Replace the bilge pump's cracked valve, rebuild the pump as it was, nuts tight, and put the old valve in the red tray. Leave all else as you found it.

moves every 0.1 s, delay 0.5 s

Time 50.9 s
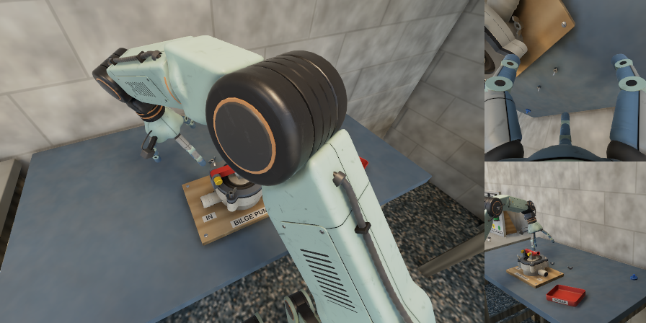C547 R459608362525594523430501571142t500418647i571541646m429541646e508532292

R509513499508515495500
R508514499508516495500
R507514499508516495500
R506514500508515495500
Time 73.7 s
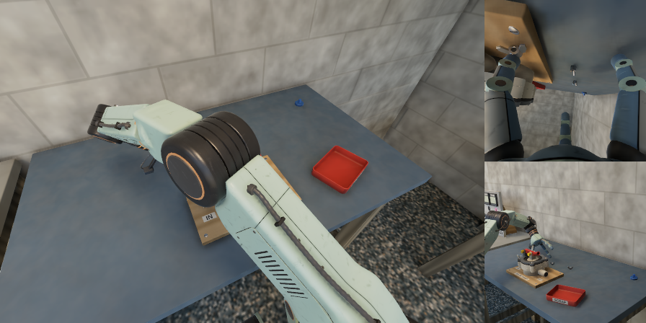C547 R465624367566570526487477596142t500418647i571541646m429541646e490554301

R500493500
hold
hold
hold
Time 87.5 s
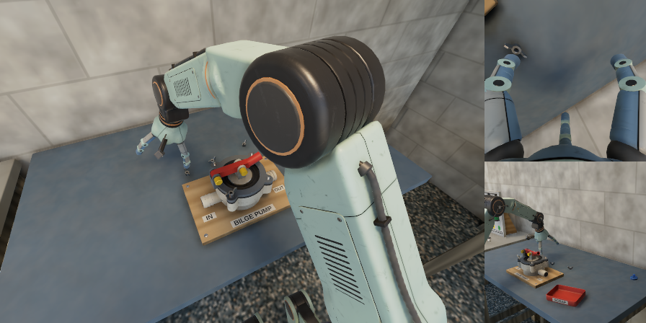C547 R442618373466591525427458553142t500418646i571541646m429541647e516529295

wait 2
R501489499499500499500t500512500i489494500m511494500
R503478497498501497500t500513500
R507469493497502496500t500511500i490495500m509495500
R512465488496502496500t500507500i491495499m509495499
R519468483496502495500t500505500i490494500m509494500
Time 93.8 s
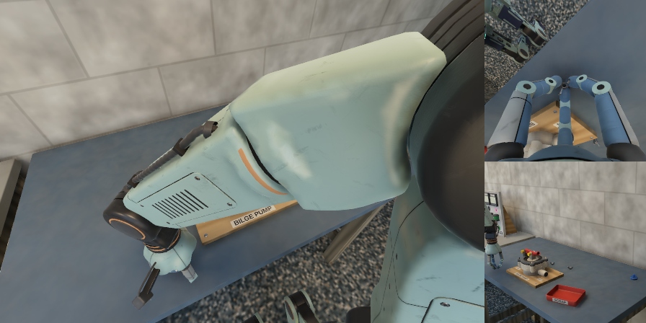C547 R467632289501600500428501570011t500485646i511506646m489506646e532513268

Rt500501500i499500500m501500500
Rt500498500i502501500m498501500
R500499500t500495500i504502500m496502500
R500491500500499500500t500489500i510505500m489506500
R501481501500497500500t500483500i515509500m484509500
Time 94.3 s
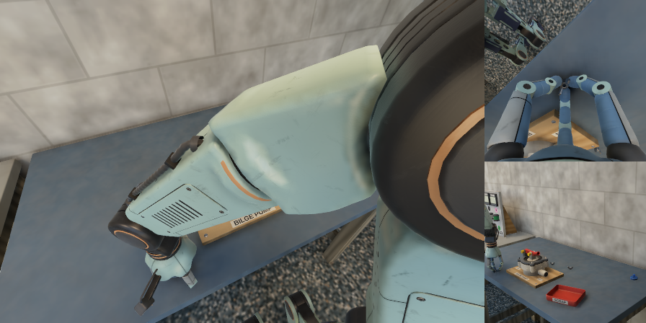C547 R466635288500600500428500570011t500485646i511506646m489506646e528514269

R504471506500491500500t500488500m488507500
R507465512500485500500t500494500
R512466517500482500500i503502501
R515468522500481499500
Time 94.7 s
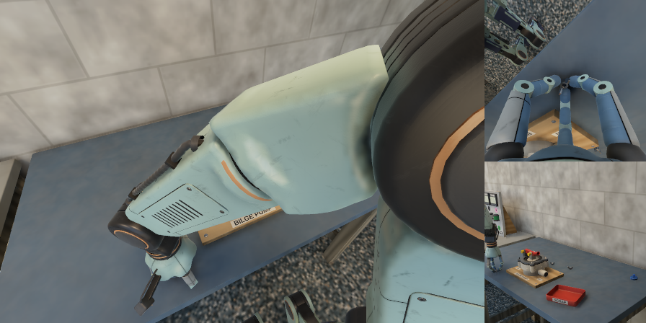C547 R466634288500600500428500570017t500482646i514508646m486508646e529514269

R516472525500482499500
R517475528500482500500
R519477530500482500500
R519479530501482499500
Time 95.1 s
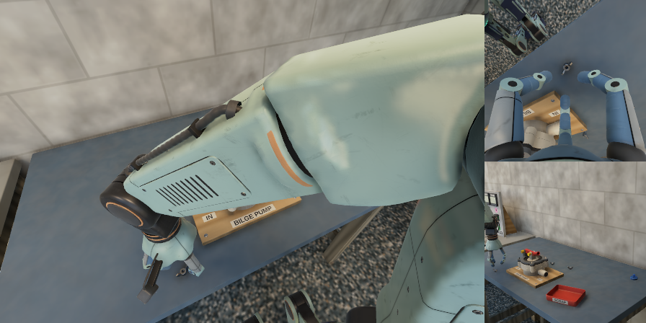C547 R468621292499600500418500557047t500468646i527516646m473515646e536512266

R519481531501482499500
R520482532501482499500
R521483532501481499500
R521485533501481500500
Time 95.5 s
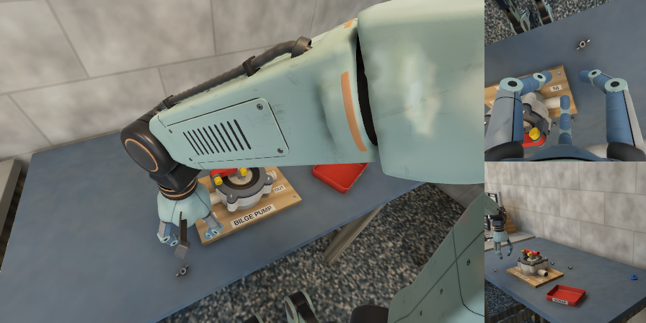C547 R476609303499600499405500532048t500468646i528516647m473516646e544510263

R521487533500481500500
R521488533500482499500
R521490534501482499500
R520493533501482499500
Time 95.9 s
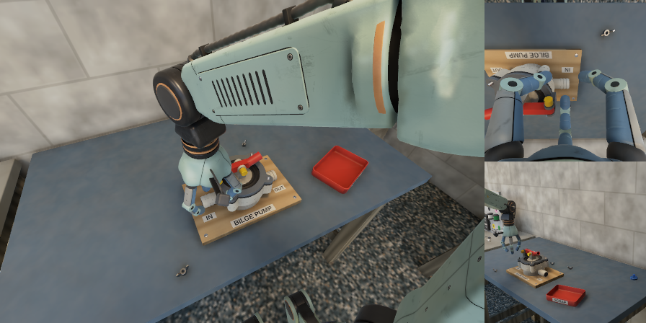C547 R483602315500600499400500509048t500468646i528516647m473516646e545510261

R517498527501485499500
R512503519501489500500
R507503510
hold
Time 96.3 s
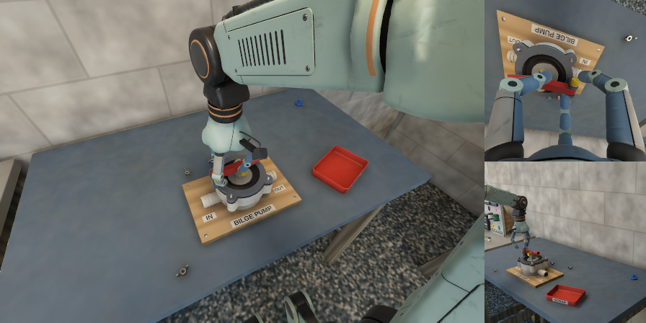C547 R493595330500600499402499480048t500468646i528516647m473516646e543510263

hold
hold
hold
Ri501500500m499501500
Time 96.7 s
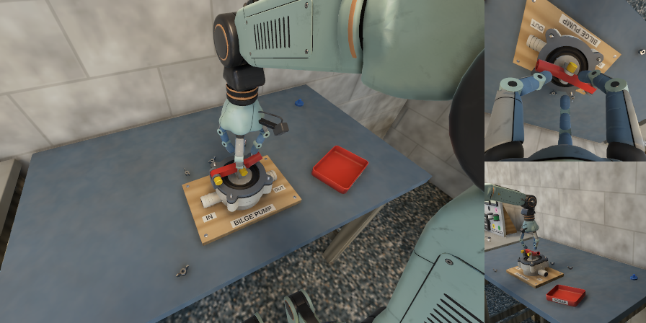C547 R501594342500600499409499458048t500468646i528516647m473516646e541511267

Rt500488503i510506502m489506503
Rt500461501i533519501m467519501
Rt500439490i554531490m448530491
Rt500443480i555531480m446532480
Rt500462479i537521480m462522480
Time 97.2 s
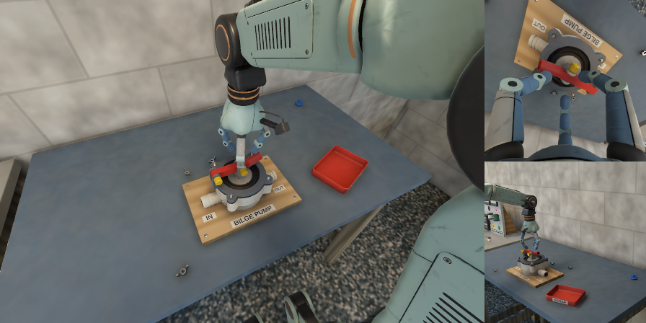C547 R501594343500600500409500458048t500468646i528516647m473516646e541511268

Rt500482488
hold
Rt500493494
Rt500499497
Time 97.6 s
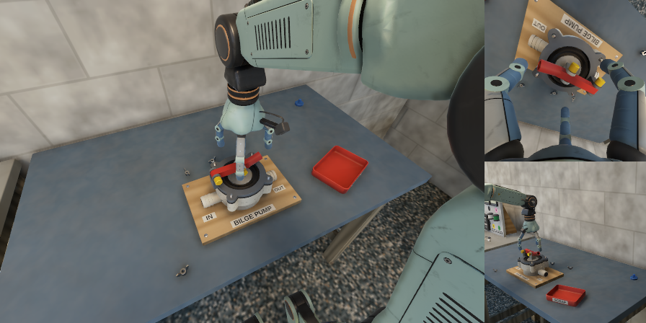C547 R501594343500600500409500458121t500429648i558534649m442533648e541511268

Rt500500499
R500501500t500506504i494497504m506497504
R500510500500499500500t500512510i488493508m512493508
R500521500t500512510i489494508m511494508
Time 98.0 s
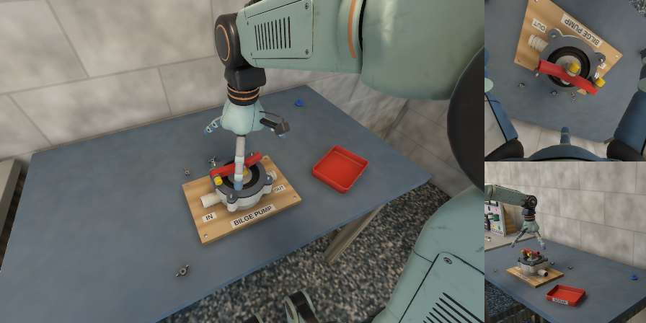C547 R501594343500600500409500458142t500391628i595555629m405555629e541511268

R500531500t500512509i490494508m510494508
R500535500i493496505m507496506
R500530500t500502501m505497503
R500522500t500502502i497498503m504498503
R500510500t500503502i498499502m503498503
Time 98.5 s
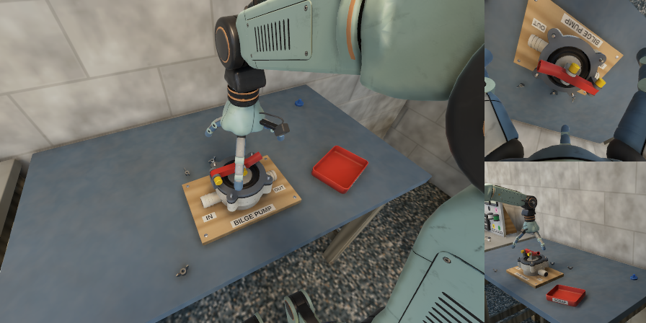C547 R501596343500600500410500457142t500397632i589551633m410552633e540511268

Ri498499502
Ri497498502m503498502
R500500500t500505502i492495504m508496503
Rt500501500i497499501m504497502
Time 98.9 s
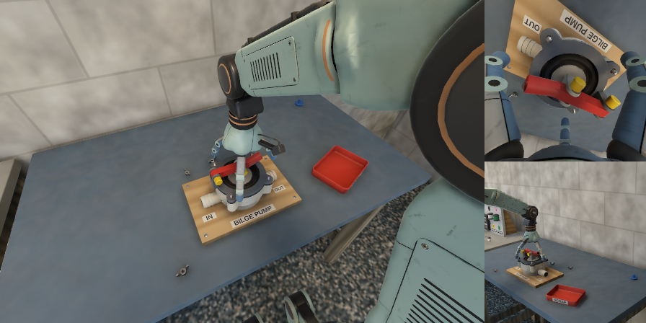C547 R501610342500600500410500457142t500408640i579546640m420546641e538513272

Rt500502502i497499502m503498502
Rt500502502i494496502m507496502
Rt500503502i494496502
Rt500506502i495497501
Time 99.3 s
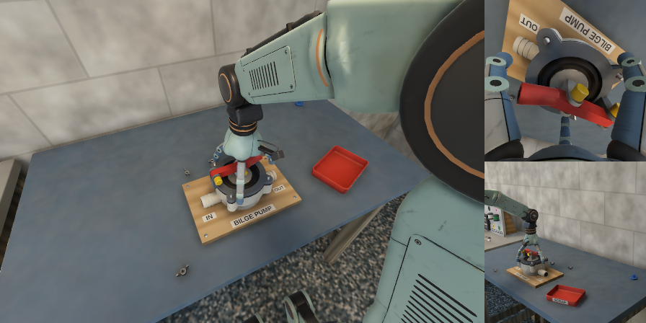C547 R501613343500600500410500457142t500411642i577544643m423544643e538513273

Rt500506502i499500501m501500501
Rt500505501
Rt500505501i499500501
Rt500504500i499500500m501500500
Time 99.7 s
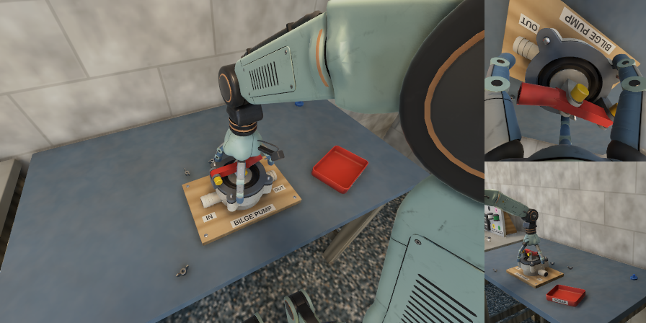C547 R501613343500600500410500457142t500413644i572542645m428541646e538513273

Rt500504500
Rt500503500
Rt500502500
Rt500499500i498499501m502499501
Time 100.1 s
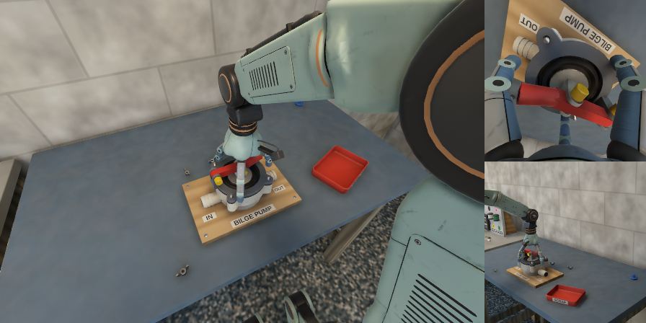C547 R501613343500600500410500457142t500420646i570540646m430539646e538513273

Rt500503501i490494503m511495503
Rt500510503i481489505m519490505
Rt500516503i475486505m525486505
R501500500500499499500m525487505
hold
R501499500500500500500m525488505
R501494500t500511501
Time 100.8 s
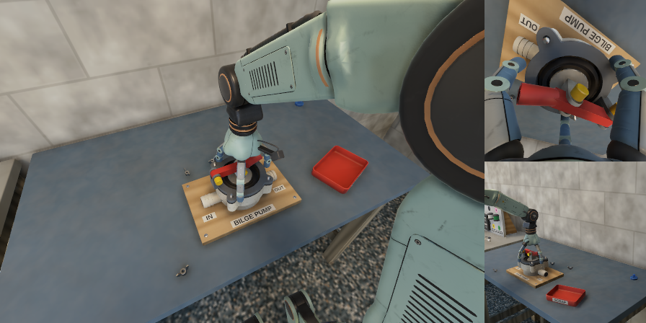C547 R501613343500600500410500457136t500428648i568539647m431538646e538513273

R501486500
R501473500
R501464500
R499465498
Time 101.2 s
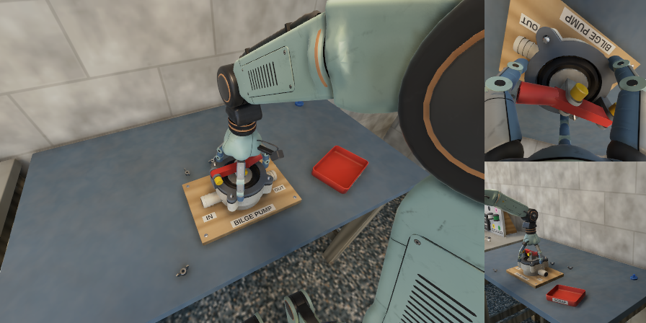C547 R501613342501600500410501456133t500431649i567538647m432537647e538513273

R493471496i476489504m524490504
R479483491
R466494484
R457502479
